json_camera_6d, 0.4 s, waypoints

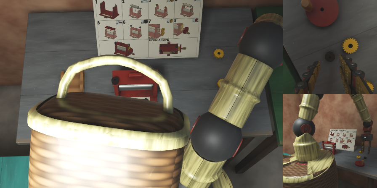R 397 -80 1477, -1 39 92, -95 -29 11, 42. Base. Camera 1414, 0 -39 -92
{"arm": {"position": [0.397, -0.080, 1.477], "rotation": [-0.312, 0.871, -0.379, -0.950, -0.291, 0.112], "gripper": 0.042}, "base": [0.000, 0.000, 0.000]}

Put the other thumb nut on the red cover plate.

{"arm": {"position": [0.395, -0.059, 1.520], "rotation": [-0.321, 0.871, -0.373, -0.947, -0.298, 0.121], "gripper": 0.042}, "base": [0.000, 0.000, 0.000]}
